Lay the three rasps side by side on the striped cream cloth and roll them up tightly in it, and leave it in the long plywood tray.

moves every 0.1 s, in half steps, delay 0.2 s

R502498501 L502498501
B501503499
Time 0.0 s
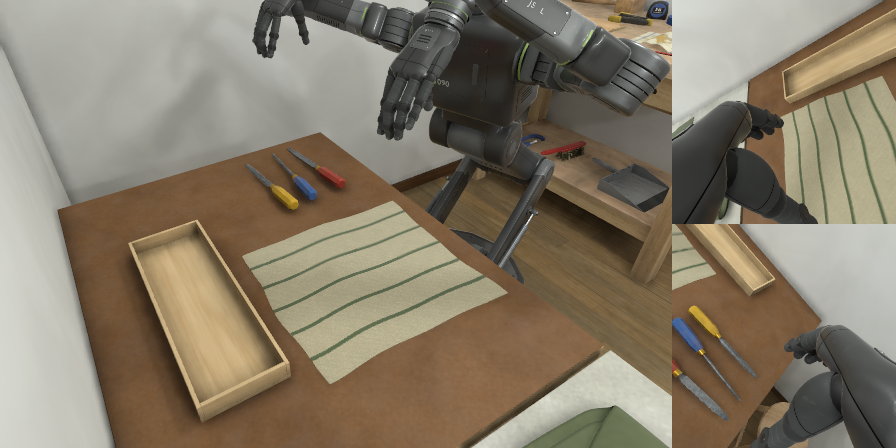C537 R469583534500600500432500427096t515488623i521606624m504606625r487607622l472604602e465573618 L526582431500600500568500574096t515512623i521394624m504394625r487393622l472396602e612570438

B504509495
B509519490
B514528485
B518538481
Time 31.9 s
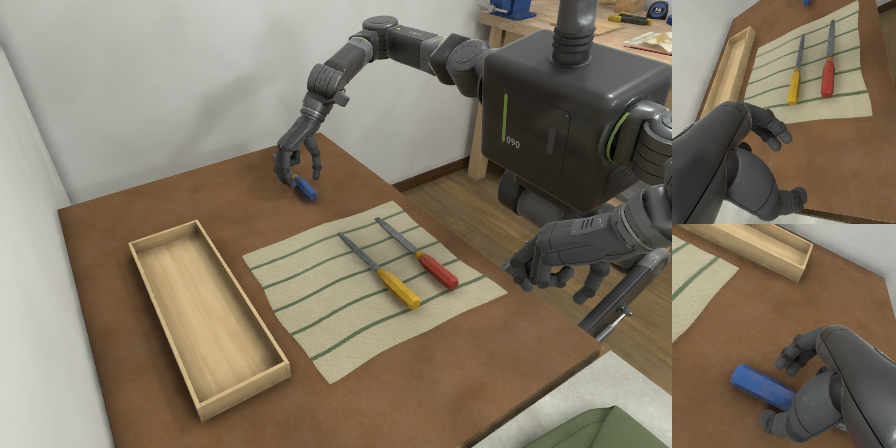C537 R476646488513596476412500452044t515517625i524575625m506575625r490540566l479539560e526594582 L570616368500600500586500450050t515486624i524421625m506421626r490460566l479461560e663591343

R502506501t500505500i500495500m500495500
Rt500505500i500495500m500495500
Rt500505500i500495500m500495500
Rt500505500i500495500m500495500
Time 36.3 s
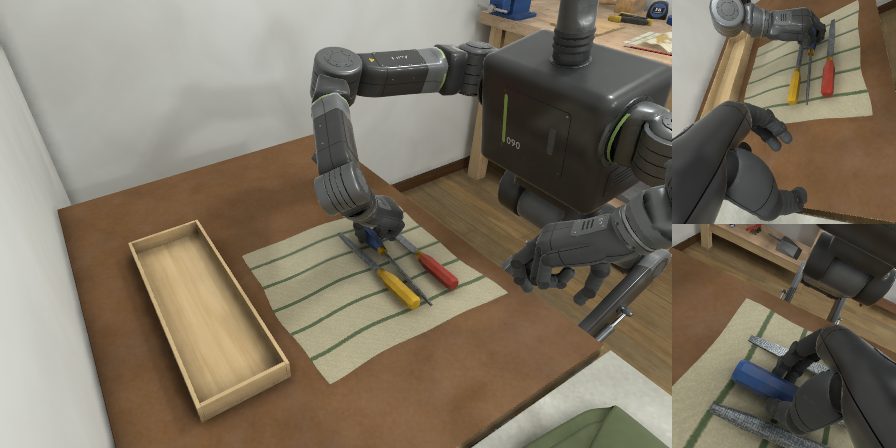C537 R513649439486596524587500550019t516529624i523563626m506562625r490543555l478542551e497585485 L571616368500600500586500450050t515486624i524421625m506421626r490460566l479461560e663591343

R501494503t500499500i500501500m500501500 L491518545500516500500
R501488503t500499500 L490522554500518500500
R501464503t500499500i499502500m500502500 L489524557500520500500
R504440508499506502500t500499500i499502500m500502500 L489522557500520500500
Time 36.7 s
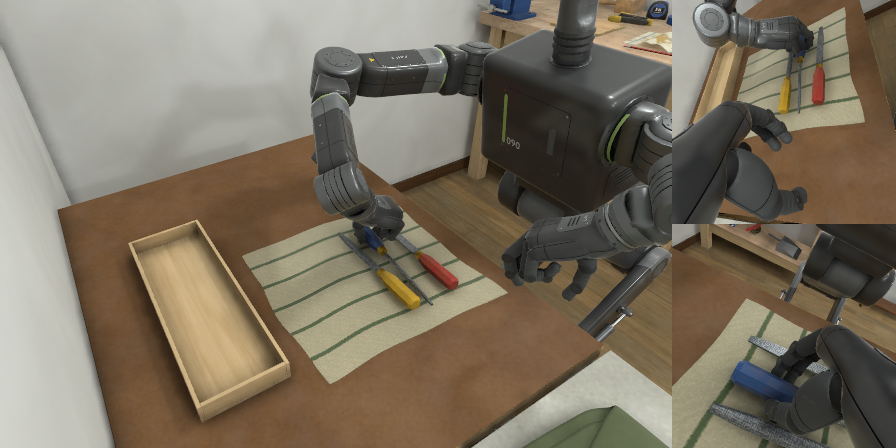C537 R513648439486596524587500550023t516526625i524564626m506564625r490543555l478542551e497585485 L569620375500600500581500441050t515486624i524421625m506421626r490460566l479461560e659592342

R511436523493532502500t500496500i500506500m500506500r500499502l500499501e489460551 L489522557499520502500
R521454539489560502500t500491500i500511500m500511500e479466592 L489524557499520502500
R523474550484576503500t500488500i501513500m500513500r500498506l500499504e478478621 L489524557500518500500
R525490551484580503500t500491500r500499504l500499503e484488634 L489524557500520500500
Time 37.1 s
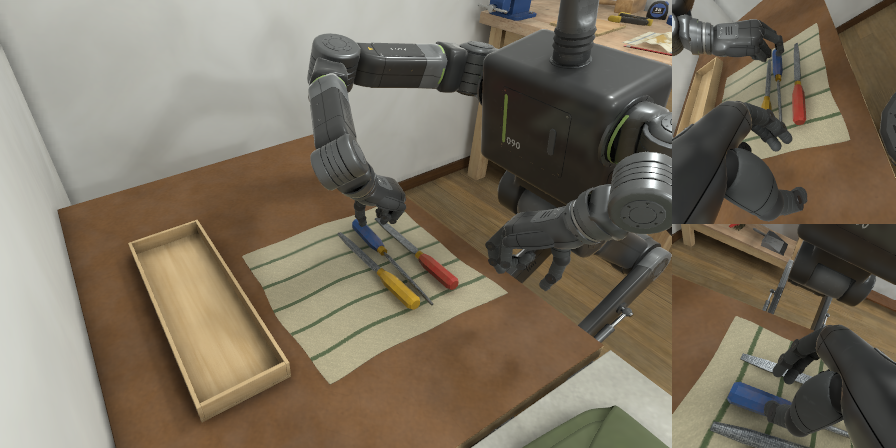C537 R515637442489597523595504530033t515523625i523570626m506570625r490542557l478541551e495578496 L566625387500600500572500430050t515486624i524421625m506421626r490460566l479461560e651594339

R525496551484582503500r500498504l501499506e494494642 L489524557500520500500
R528500549484580503500t500499500r500500505l501500503e506500639 L490526556500518500500
R529498552482580502500l500500503e519502644 L490528556500518500500
R529498552482580502500l500500502e532504642 L491530552500518500500
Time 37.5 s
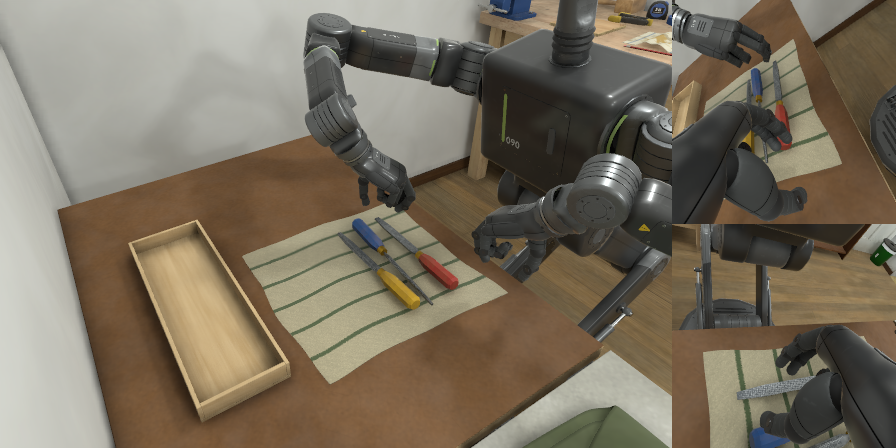C537 R521636452497599516596507474051t515514625i524579626m506579625r490540562l479540557e493576523 L564631398500600500562500421050t515486624i524421625m506421626r490460566l479461560e640598337

R527500551484580503500r500500502l500499502e544508639 L492536548500518500500
R526506549486576504500e552510627 L493538540499514502500
R523524539486562504500 L495540526499508502500
R519538525490542503500 L499536510
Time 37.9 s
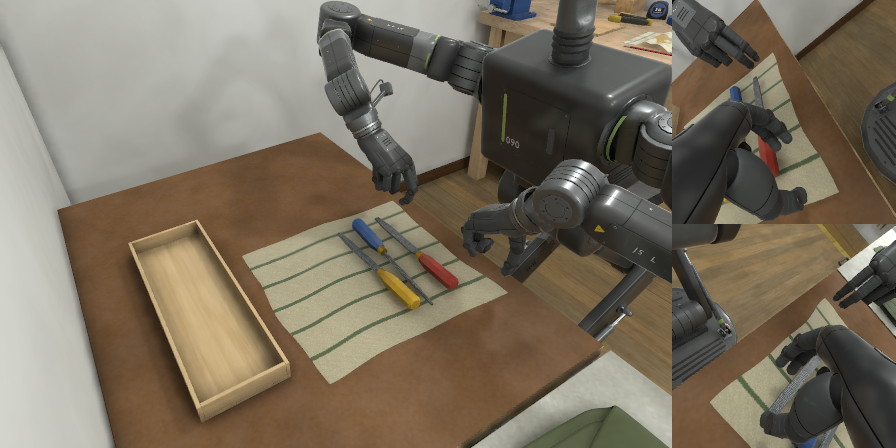C537 R526637462500600505566504425050t515514625i524580626m506579625r490540566l478539559e502577552 L562639408500600500551500414050t515486624i524421625m506421626r490460566l479461560e630603337

R511542512496522501500 L500530500
R505534504 L501520498500500500500
R502518501
hold
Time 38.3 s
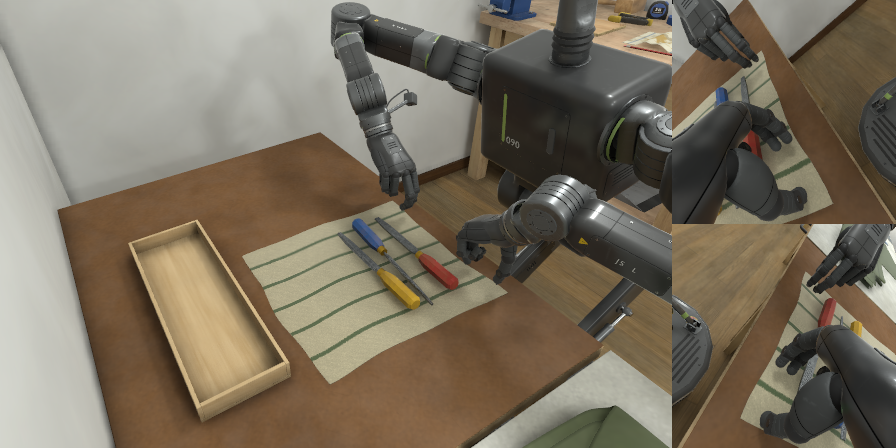C537 R528645465499600500550501413050t515514625i524580626m506579625r490540566l478539559e506582560 L561645409500600500550500414050t515486624i524421625m506421626r490460566l479461560e630606337

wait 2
R500498500
R500502500 L503502499
R499506497498500499500 L506510496
R499512497 L506518494
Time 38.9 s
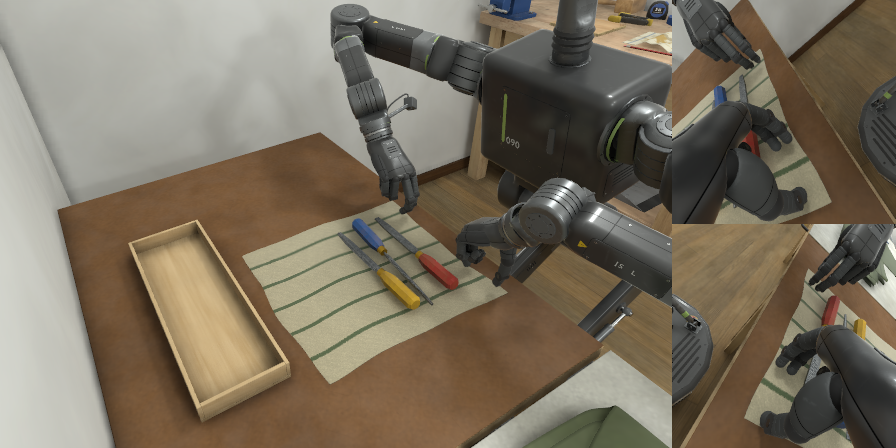C537 R528646465499600500550501414050t515514625i524580626m506579625r490540566l478539559e506582560 L561645409500600500550500414050t515486624i524421625m506421626r490460566l479461560e630606337

R501518498 L503520497
R502518501 L501518498
R502514501 L502512501
R502508501 L502506501
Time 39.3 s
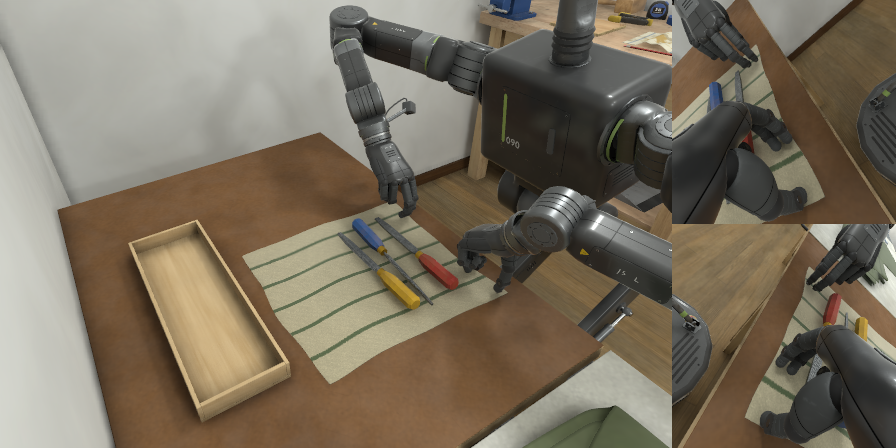C537 R528649465500600500550500414050t515514625i524580626m506579625r490540566l478539559e505584559 L562649408500600500550500414050t515486624i524421625m506421626r490460566l479461560e632607337

L502506501
Lm501499500
hold
Ri500501500
Rt500505500i500495500m500495500 Lt500495500i500505500m500505500
R501504498 L499506502
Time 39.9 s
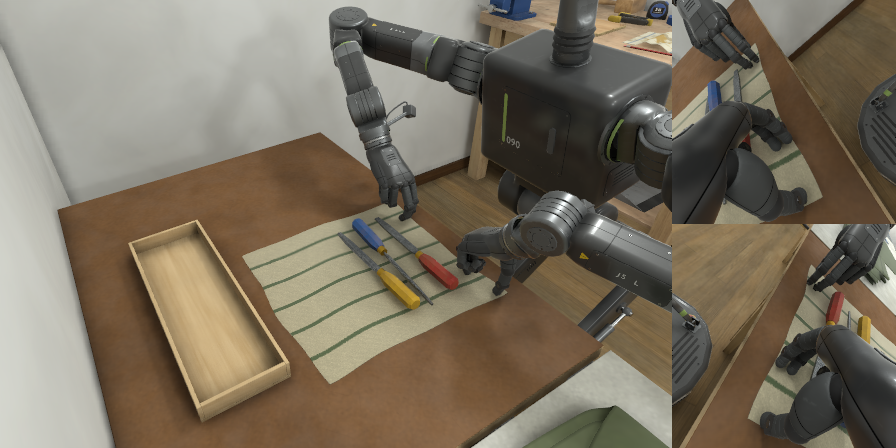C537 R528650465500600499550500414051t515513625i524579626m506579625r490540566l478539559e505584559 L562650408499600500551500414050t515486624i524421625m506421625r490460566l479461560e632607337

R503504497m500495500 L499504504
R503504497t500505500i500494500m500495500 L499504504t501496500i500505500m500505500
R503504497t500505500i500494500m500495500 Lt501496500i500505500m500505500
Rt500505500i500493500m500495500 L501504504t500496500i500505500m500505500
